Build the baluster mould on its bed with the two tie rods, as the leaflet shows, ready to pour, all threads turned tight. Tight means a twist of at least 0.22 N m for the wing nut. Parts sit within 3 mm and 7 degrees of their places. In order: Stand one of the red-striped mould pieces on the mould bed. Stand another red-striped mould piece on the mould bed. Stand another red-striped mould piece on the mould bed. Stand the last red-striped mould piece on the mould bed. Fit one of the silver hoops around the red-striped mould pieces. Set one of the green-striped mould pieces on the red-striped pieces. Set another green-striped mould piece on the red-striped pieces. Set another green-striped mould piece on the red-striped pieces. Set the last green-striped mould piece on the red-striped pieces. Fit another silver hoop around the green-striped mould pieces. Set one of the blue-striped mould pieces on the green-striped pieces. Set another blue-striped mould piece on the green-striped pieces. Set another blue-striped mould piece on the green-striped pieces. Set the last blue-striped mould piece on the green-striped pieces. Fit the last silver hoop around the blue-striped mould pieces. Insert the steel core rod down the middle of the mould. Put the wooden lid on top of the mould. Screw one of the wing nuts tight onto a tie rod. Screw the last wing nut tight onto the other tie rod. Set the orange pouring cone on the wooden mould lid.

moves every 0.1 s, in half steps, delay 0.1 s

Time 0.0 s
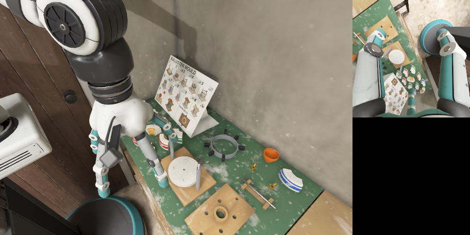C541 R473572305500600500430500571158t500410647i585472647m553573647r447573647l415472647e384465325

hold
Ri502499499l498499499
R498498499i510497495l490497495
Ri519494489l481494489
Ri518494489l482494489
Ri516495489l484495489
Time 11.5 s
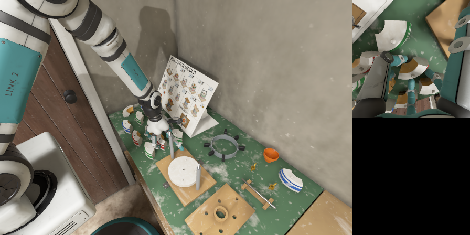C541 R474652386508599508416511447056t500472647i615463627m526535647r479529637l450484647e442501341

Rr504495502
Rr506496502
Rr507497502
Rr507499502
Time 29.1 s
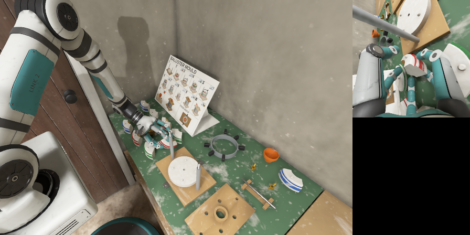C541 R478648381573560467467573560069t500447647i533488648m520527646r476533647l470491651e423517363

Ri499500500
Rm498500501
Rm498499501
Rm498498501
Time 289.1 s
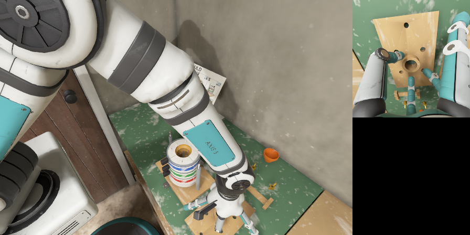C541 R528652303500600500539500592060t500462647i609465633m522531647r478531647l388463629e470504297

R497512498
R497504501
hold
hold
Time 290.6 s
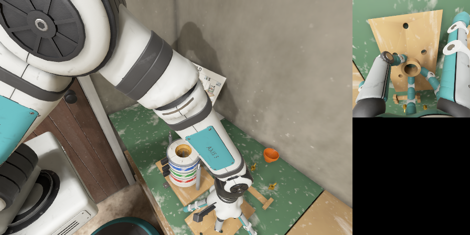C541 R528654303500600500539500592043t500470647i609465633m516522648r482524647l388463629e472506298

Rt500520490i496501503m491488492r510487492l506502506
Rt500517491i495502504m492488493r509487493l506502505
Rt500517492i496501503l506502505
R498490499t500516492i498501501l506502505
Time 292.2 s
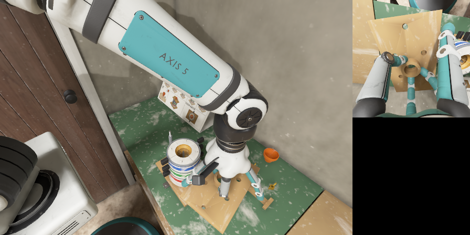C541 R523606310501600500515500599040t500474646i596469643m516522647r482524647l409470644e442485297

R448486571499424502500
R448496571502422501500
R448498571502422501500
R448498571500422500500
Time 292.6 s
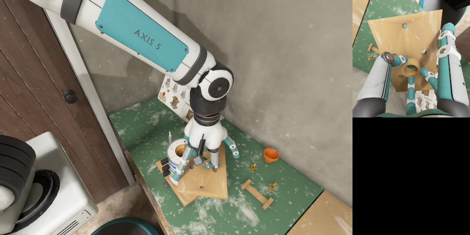C541 R512603326500600500459500591040t500474646i596469643m516522647r482524647l410471645e433482300

R448498571500424500500
R453500565502430501500
R459504555502438501500
R471512536502458501500
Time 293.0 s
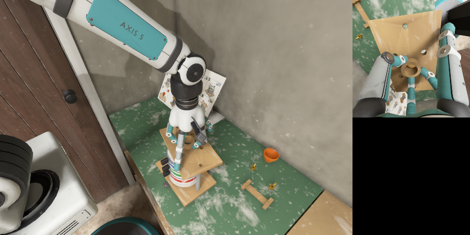C541 R502604340500600499418500557040t500474646i596469643m516522647r482524647l410471645e429481302

R483516518502478501500
R494512506
hold
hold
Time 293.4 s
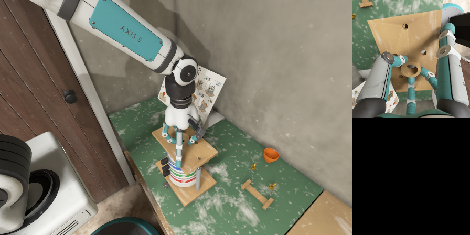C541 R499607345500600500410500544040t500474646i596469643m516522647r482524647l410471645e429481304

hold
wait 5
R501498496
hold
Rt500521489r513482490l501500500
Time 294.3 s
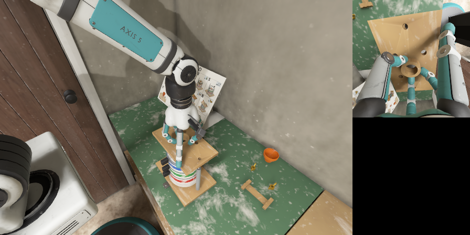C541 R499607344500600500410500544040t500474646i596469643m516522647r482524647l410471645e429482304

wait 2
R501498496
R500502493503502499500
R499504494
R499504497
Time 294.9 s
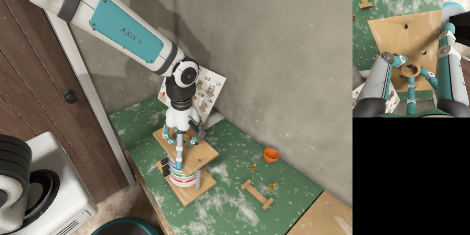C541 R499608344500600501411499545040t500474646i596469643m516522647r483524647l411471645e429482304

R499504497
R499506497
R499506497
R499504497
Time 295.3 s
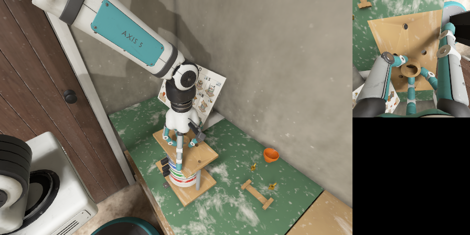C541 R499609344500600501411499545040t500474646i596469643m516522647r483524647l411471645e430482304

R499502497
hold
hold
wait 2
R498502499
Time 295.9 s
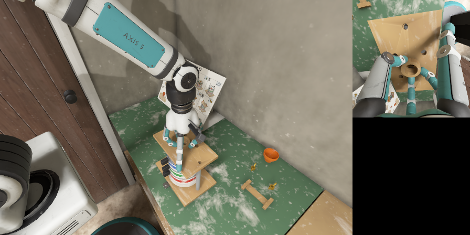C541 R499610344500600501411499545040t500474646i596469643m516522647r483524647l411471645e431482305

R498508499m486484489r514482489
R499512497
R499512497
R499510497
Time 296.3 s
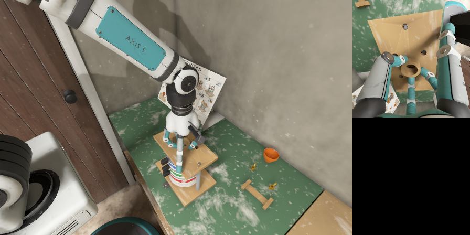C541 R499612344500600501411499545039t500474646i596469643m516522646r482524647l411471645e432482305

R499508497
R499508497
R498508499
R498506499
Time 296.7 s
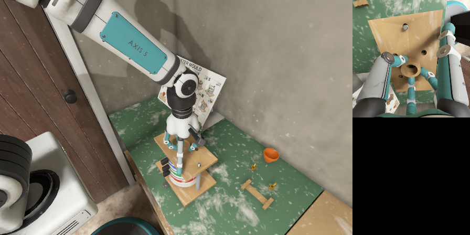C541 R499615344500600501411499545039t500474646i596469643m516522646r482524647l411471645e434483306

R499502497
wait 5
R498500499t500511495i502499499m493492495r507490495
Rt500501500i501500500m500499500r500499500
Rt500499500m500501500r500501500
Rr500501500
R499500497t500500499m500501500r500501500
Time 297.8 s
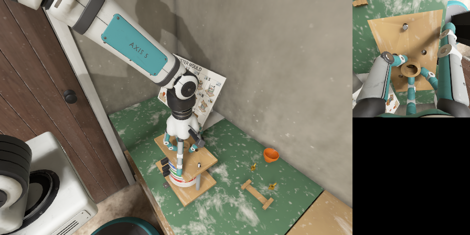C541 R499616344500600501411500545043t500472647i595469643m517524647r481525647l411471645e434483307

Rt500499500i502499499r499501500l498500499
Rt500494500i505498497m503504500r497504500l494498497
Rt500490499i510496493m506508499r495507499l487496493
Rt500488500i513496490m506508500l487496492
Rt500493500i510497492m503504500r498503500l487496491
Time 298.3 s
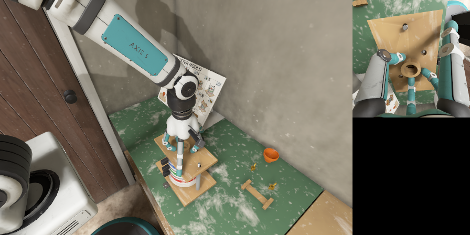C541 R499616344500600501411499545056t500464646i601467639m520529646r478530646l402468640e434483307

Rt500499500i505498496r500499500l489496491
Rt500503500i507497493m499498500r501498500l491497493
Rt500507499i505498495m497495499r503496499l498499499
Rt500510497i500500499m495492498r505494498l506502505
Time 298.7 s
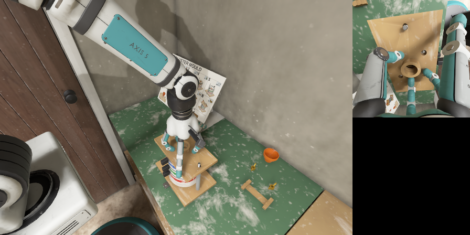C541 R499616344500600501411499545060t500462646i607465634m522530646r477531646l389464631e434483307

R499492497t500499500i502500498m501501500r500501500l499500499
R499480497i504499497m503504501
R498472499l492497492
R498470499t500498501
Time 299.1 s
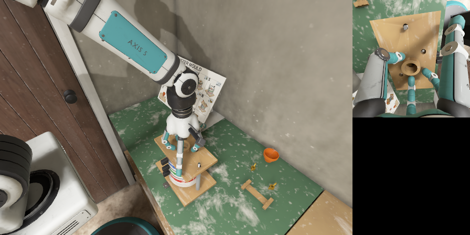C541 R499613344500600501411499545057t500463646i606465635m521529646r478530646l391465633e433483306

R499476497i504499497l496499496
R499486497i504499496l498499498
hold
Ri503499497
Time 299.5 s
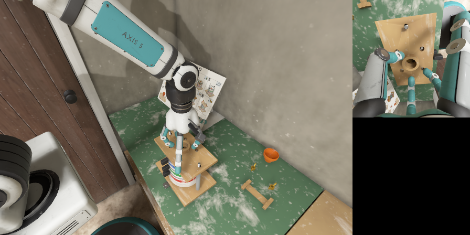C541 R499609344500600501411499545060t500462647i611464631m522531646r478531646l391464632e431482305

Rl496499496
R504498498500502500500t500504500m498497500r501498500
R512494496500504500500t500507500m496495500r503495500
R535492490500510500500t500510500m494492500r505493500l497499497
R566494484500520500500t500510500m494491500r506491500
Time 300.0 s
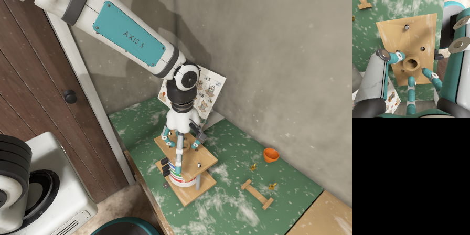C541 R500609344500600501411499546054t500466647i613463629m521529647r479529646l390464632e431482305

R594498478500528500500t500505500m494491500r507491500
R612500475500532500500t500505500m497496500r503497500
R620506474500534500500t500504500m498497500r503496500
R621518472500536500500t500503499i499500501m498498499r501499499
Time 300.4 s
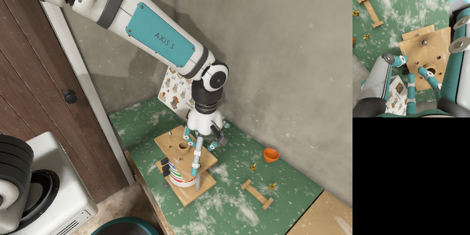C541 R518608340500600501421499562033t500475647i613463629m514519647r486520646l390464632e442486307

R616538473498534499500t500507497i496501504m496494497r504495498l499500499
R609558476499532497500t500501500i500499500m499499500r501499500l497499497
R604574477499530497500t500502500i499500500m499499500r501499500l497499497
R598582478499530497500t500497501i502500498m501502501r499501501l497499498
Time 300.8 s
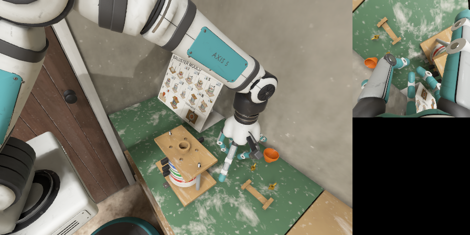C541 R544616335499600501439499580024t500481645i611464631m512516645r488517645l391465633e462499309

R595586479499528497500t500498501
R597586480499528497500l497499497
R595584479499528497500
R591580481501528498500
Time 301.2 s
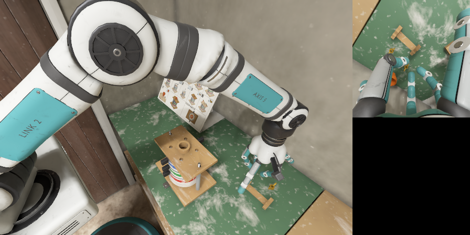C541 R565634330499600500458500591027t500478647i613464629m512517646r487518646l389464631e480519309

R572564485501522498500
R543540493499512497500
R518516498499506497500
hold
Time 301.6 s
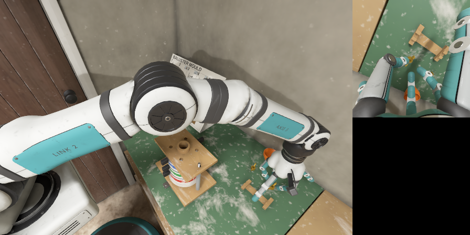C541 R581648327499600500473500596028t500478647i613464629m513518646r487518646l388464629e491541308

hold
hold
hold
hold
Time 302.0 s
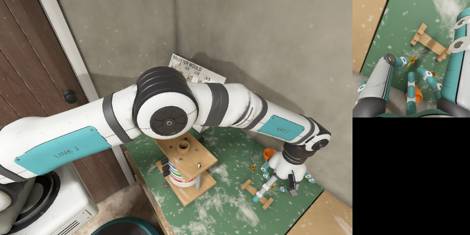C541 R581649327500600500474500596028t500478647i613464629m513518646r487518646l388463629e491543308

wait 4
R499498502
hold
hold
R497496501
hold
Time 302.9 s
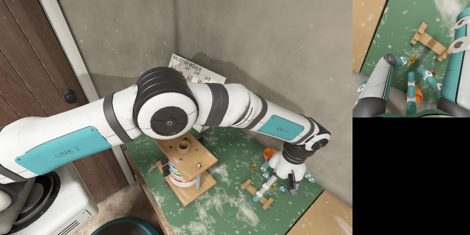C541 R582649327500600500474500596028t500478647i613464629m513518646r487518646l388463629e491543308

hold
R496502499
R496506499
R497516501
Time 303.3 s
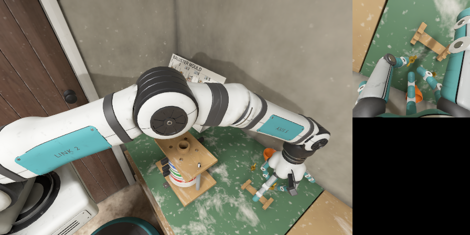C541 R581649327500600500474500596028t500478647i613464629m513518646r487518646l388463629e491543309

R497524501
R497530501
R497528501
R497520501
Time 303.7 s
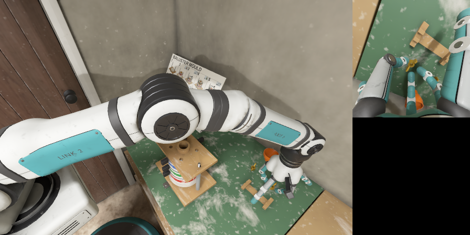C541 R581655327500600500474500596028t500478647i613464629m513518646r487518646l388463629e492546309

R497510501
hold
R498498499
R498498499
hold
Rt500502500m500499501r500499501
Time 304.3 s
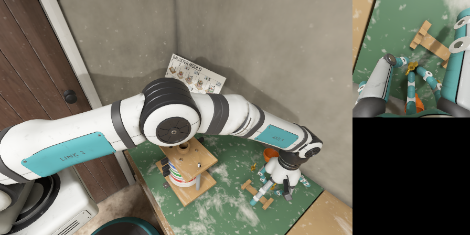C541 R581658327500600500474500596028t500478647i613464629m513518646r487518646l388463629e492548309

Rt500505500m498497500r502497500
Rt500505500m497496500r503496500
Rt500505500m497496500r503496500
Rt500505500m497496500r503496500
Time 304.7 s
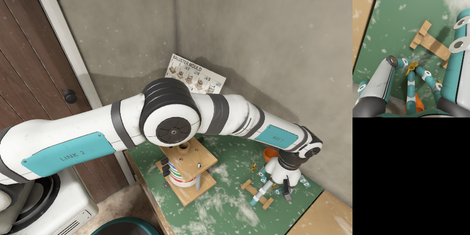C541 R581658327500600500474500596020t500483647i613464629m511515647r489515647l388463629e492548309

Rt500505500m497496500r503496500
Rt500506500m497495500r503496500
Rt500502499m499499499r501499499
Rt500505497i499500501m497496497r502497498l501500501
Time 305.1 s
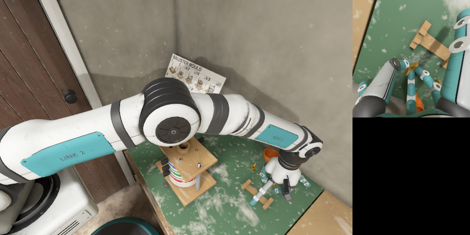C541 R581657327500600500474500596014t500486648i613464629m509512648r491512648l388463629e492548309

Rt500508495i495501505m496494496r504494496l505502504
Rt500510494i494502505m495492495r505493495l506502505
Ri494502505l506502505
Ri494502505l506502505
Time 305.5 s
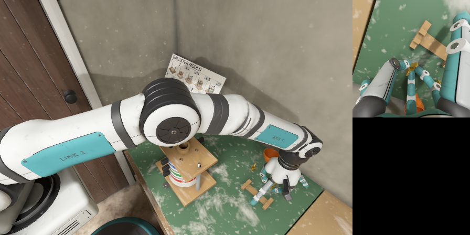C541 R581658327500600500474500596012t500487647i608465633m509512647r492512647l392465633e492548309

R496490499i494502505l506502505
R489480502500498500500i494502505l506502504
R472454510500492500500i494502504l506502504
R449430519500486500500l507502504
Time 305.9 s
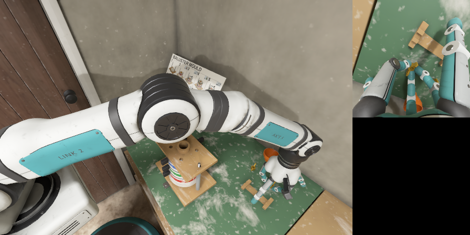C541 R580655328499600500472500596012t500487647i602467639m509512647r492512646l399467639e492546309

R426414528501482498500l507502504
R410412532500478500500i496501502l507502504
R403410534500476500500i495501503l506502503
R405412536499476502500
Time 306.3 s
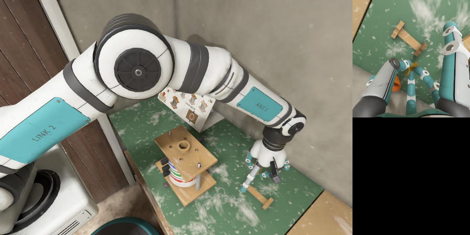C541 R564638334501600500459500591012t500487647i597469642m509512647r492512646l407470643e482523311

R406412534499476502500i496501502l503501501
R406412534499476502500
R405414536501476503500
R402418536501476503500i498501501
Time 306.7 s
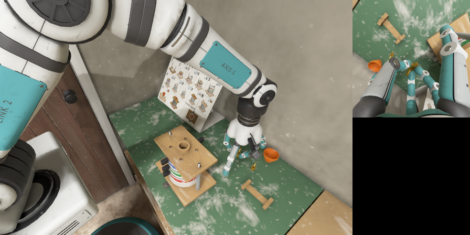C541 R544619341501600500444501583012t500487647i592470644m509512647r492512646l411471645e465503312

R396432537499474502500
R392450541499472502500
R388472543501470503500
R386488542502470501500
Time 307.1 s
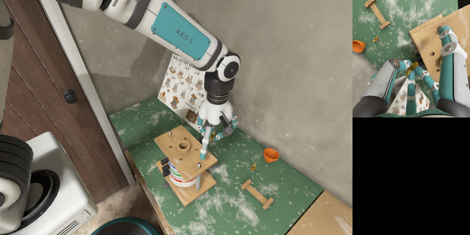C541 R522607350501600500429501570012t500487647i590470645m509512647r492512646l411471645e447490311

R386496542502470501500
R387498541501470503500
R396498537499474502500
R413498531500478500500
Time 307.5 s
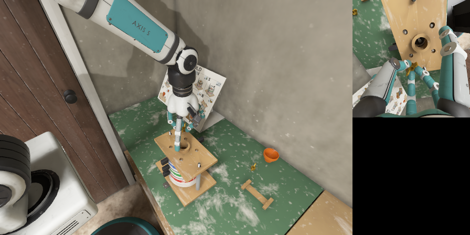C541 R497606359500600500415500552012t500487647i590471645m509512647r492512646l411471645e433484310

R442498519502484501500
R468498508
R489498502501498503500
hold
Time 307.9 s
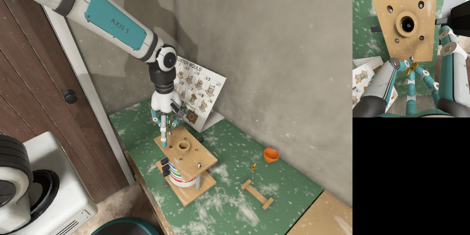C541 R486606363500600500410500544012t500487647i590471645m509512647r492512646l411471645e426482309

hold
hold
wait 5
R501500496
hold
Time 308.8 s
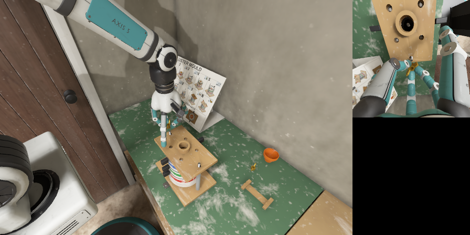C541 R486606363500600500410500544012t500487647i590471645m509512647r492512646l411471645e427482309

hold
hold
R501504496498504499500
R502512494497506501500
R501516496497504501500
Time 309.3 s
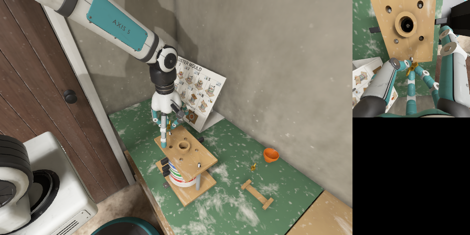C541 R487607363500600499411500546012t500487647i590471645m509512647r492512646l411471645e427482309

R501516498
R499514497
R499510497
R499508497
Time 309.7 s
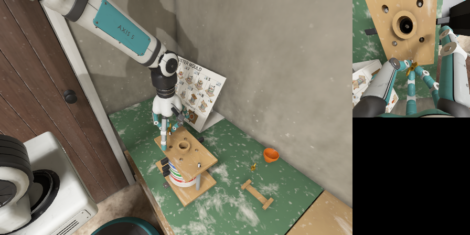C541 R487611363500600498412500547012t500487647i590471645m509512647r492512646l411471645e429483311

R499506497
R499506497
R499506497
Rt500509495i499500500m494493495r503495497
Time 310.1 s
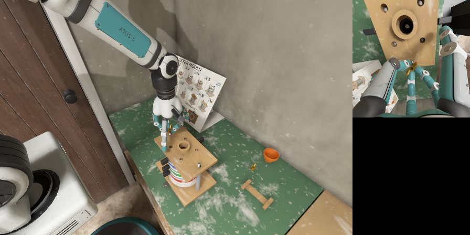C541 R487612363500600498412501547012t500487647i590471645m508511646r492511646l411471645e430483312

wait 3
Rm495494496
hold
hold
R498496496499502490500
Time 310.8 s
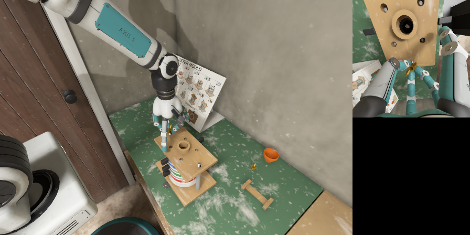C541 R487612363500600498412501547011t500487647i589471645m508511646r492511646l411471645e430483312

R495490497498502482500
R495480497498500484500
R498474496
R501476498
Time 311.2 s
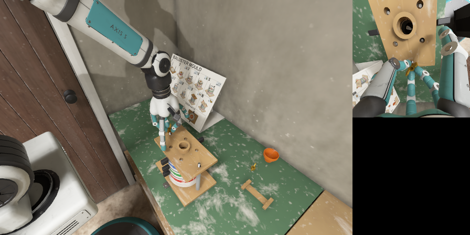C541 R486610362508600497412509547012t500487647i589471645m508512646r491511646l411471645e426482310

R501482498
R499488497
R499494497
Rm496493496
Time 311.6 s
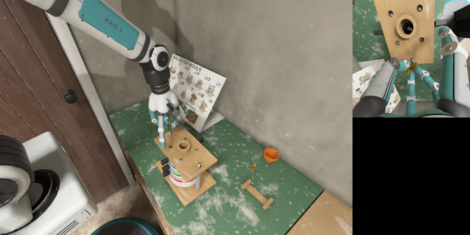C541 R487607362509600497412509547012t500487647i589471645m508512646r491511646l411471645e424481308

hold
hold
hold
hold
R500504500499500504500
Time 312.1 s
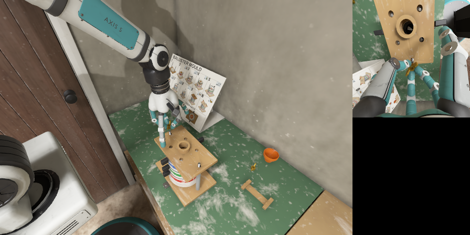C541 R487606362509600497412509547012t500487647i589471645m508512646r491511646l411471645e424481308

R501512503501498510500
R500516500
R499516497
R499512497
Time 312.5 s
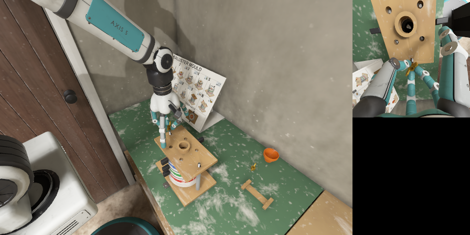C541 R487609363504600497412505546012t500487647i589471645m508512646r491511646l411471645e427482310

R499510497
R499508497
R499508497
R499506497
